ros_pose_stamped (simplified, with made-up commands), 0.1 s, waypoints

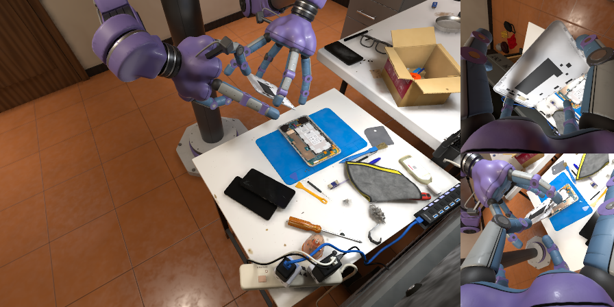R 641 -9 295, -15 75 -64, 16 -62 -77, 39, tips 0 -29 179, 146 0 157, 0 29 180, -146 0 157. L 605 86 221, 18 -58 -80, -92 19 -35, 188, tips 0 104 179, 116 0 177, 0 -103 180, -116 0 177. Camera 1114 -172 689, -58 14 -80, 36 93 -10
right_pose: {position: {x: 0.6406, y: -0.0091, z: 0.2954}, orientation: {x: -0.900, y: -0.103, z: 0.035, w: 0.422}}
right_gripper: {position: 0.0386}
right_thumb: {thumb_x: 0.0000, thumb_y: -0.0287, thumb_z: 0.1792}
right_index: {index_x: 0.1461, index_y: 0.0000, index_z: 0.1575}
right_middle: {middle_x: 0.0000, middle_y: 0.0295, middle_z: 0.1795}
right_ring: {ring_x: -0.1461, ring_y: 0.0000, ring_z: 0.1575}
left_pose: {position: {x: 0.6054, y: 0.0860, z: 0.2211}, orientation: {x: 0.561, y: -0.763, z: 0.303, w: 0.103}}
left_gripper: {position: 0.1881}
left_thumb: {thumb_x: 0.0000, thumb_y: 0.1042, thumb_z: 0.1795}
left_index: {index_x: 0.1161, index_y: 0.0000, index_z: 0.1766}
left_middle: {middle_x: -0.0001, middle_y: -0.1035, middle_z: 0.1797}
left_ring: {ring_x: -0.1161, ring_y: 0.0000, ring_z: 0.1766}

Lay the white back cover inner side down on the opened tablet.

right_pose: {position: {x: 0.6339, y: 0.0234, z: 0.2685}, orientation: {x: -0.899, y: -0.106, z: 0.032, w: 0.424}}
right_gripper: {position: 0.0244}
right_thumb: {thumb_x: 0.0000, thumb_y: -0.0207, thumb_z: 0.1792}
right_index: {index_x: 0.1462, index_y: 0.0000, index_z: 0.1578}
right_middle: {middle_x: 0.0000, middle_y: 0.0219, middle_z: 0.1795}
right_ring: {ring_x: -0.1462, ring_y: 0.0000, ring_z: 0.1577}
left_pose: {position: {x: 0.6058, y: 0.0864, z: 0.2212}, orientation: {x: 0.561, y: -0.763, z: 0.303, w: 0.103}}
left_gripper: {position: 0.1741}
left_thumb: {thumb_x: 0.0000, thumb_y: 0.0954, thumb_z: 0.1821}
left_index: {index_x: 0.1158, index_y: 0.0000, index_z: 0.1767}
left_middle: {middle_x: 0.0000, middle_y: -0.0875, middle_z: 0.1838}
left_ring: {ring_x: -0.1157, ring_y: 0.0000, ring_z: 0.1768}
